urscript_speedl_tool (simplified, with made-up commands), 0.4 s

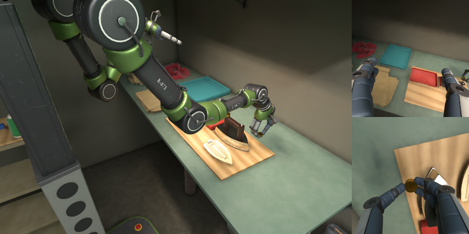R 365 655 836, -1 100 0, -93 -1 -36, 16, tips 0 -18 145, 12 16 146, -12 15 146. L -43 287 1139, 65 58 50, 61 -1 -79, 126, tips 0 75 145, 12 -74 147, -12 -74 147. Base. Camera 1646, -2 55 84, 100 4 0

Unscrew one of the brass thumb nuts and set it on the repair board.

right: speedl(in_tool([0.004, -0.005, 0.104, 0.00, 0.00, 0.00]), a=5)
right: rq_move(253)
right: set_thumb([0.000, 0.000, 0.000])
right: set_index([0.000, 0.000, 0.000])
right: set_middle([0.000, 0.000, 0.000])
left: speedl(in_tool([0.000, 0.000, -0.001, 0.00, 0.00, 0.00]), a=5)
left: rq_move(0)
left: set_thumb([0.000, 0.000, 0.000])
left: set_index([0.000, 0.000, 0.000])
left: set_middle([0.000, 0.000, 0.000])
set_base([0.000, 0.000, 0.000])
